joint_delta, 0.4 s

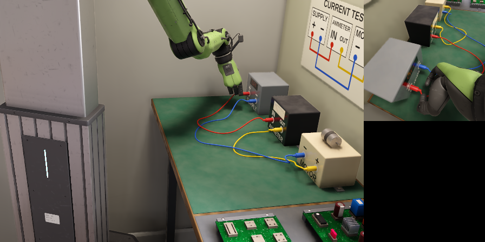R joints 14 23 69 -81 161, 490 -447 65, 60 -18 -78, -77 -40 -50, 13, tips 17 27 106, 17 67 108, 6 43 74, -10 40 66. Torso joints 851. Base. Camera -1090 -582 670, 88 20 -43, 24 -97 4

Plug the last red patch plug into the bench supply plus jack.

R417501731388485500t500500500i500500500m500500500r500500499 B500500500
